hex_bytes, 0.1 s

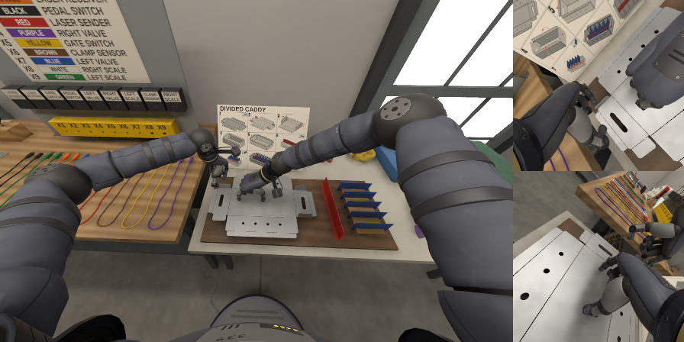R -24 577 380, -1 100 1, -100 -1 4, 55, tips 16 -1 124, 15 92 126, 6 45 63, -10 43 56, -22 42 51. L -141 528 424, -8 92 -38, -22 -39 -89, 30, tips 15 -13 109, 16 -73 109, 6 -44 74, -10 -40 66, -21 -39 59. Base. Camera 1394, 0 73 68, 100 0 0

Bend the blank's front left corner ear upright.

8047FF80480080080095F80080080080080080080080080080080080080080080083386B80E8DB801852A748008008007FF7F4803800800800800800800800800800800800800
